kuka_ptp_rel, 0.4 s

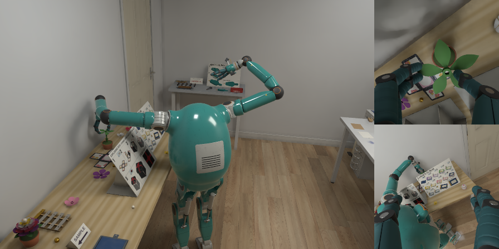R joints 94 132 -37 120 -13 66 -92, 273 -234 553, 43 76 -50, 66 -64 -40, 126, tips 0 -75 146, 12 74 147, -12 74 147. L joints 59 85 -42 71 -91 95 -65, 461 563 155, -4 2 -100, 41 -91 -4, 58, tips 0 40 145, 12 -35 147, -12 -34 147. Torso joints 468. Base. Camera -1495 608 1068, 86 -31 -42, -33 -94 1

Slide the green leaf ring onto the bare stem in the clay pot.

L: PTP_REL {A1 -0.80, A2 -0.39, A3 -0.08, A4 -0.44, A5 0.27, A6 -0.92, A7 -0.38}
L: GRIP(42.2)
